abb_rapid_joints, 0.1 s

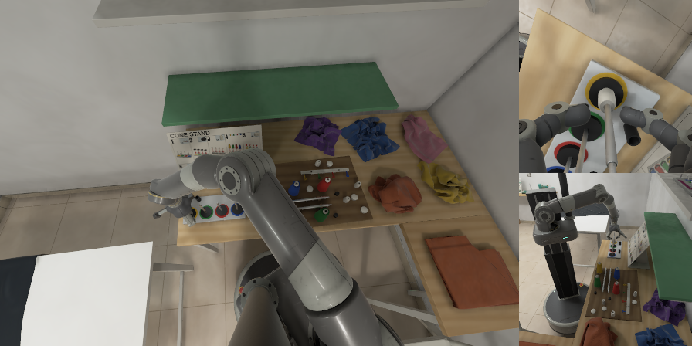R joints -89 74 37 78 -69 53 41, -184 590 61, 0 2 -100, 1 100 2, 35, tips 0 -30 157, 30 123 159, 0 28 160, -30 124 158. Torso joints 928. Base. Head 59 64. Camera -29 211 976, 23 37 -90, 86 -52 0
MoveAbsJ [-89.0,73.7,37.4,78.2,-69.0,53.1,41.4], vmax, fine, tool0;
g_MoveTo 34.6;
Set_thumb [0.0,-30.1,157.5];
Set_index [30.3,122.7,158.6];
Set_middle [0.0,27.8,160.0];
Set_ring [-30.3,124.1,157.6];
Set_torso [928.4];
Set_base [0.0,0.0,0.0];
Set_head [58.9,64.1];

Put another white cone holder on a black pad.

MoveAbsJ [-82.9,67.3,39.8,86.3,-66.5,52.3,40.2], vmax, fine, tool0;
g_MoveTo 35.1;
Set_thumb [0.0,-30.2,158.3];
Set_index [30.3,124.6,156.6];
Set_middle [0.0,28.3,160.0];
Set_ring [-30.3,124.3,156.9];
Set_head [58.7,64.1];
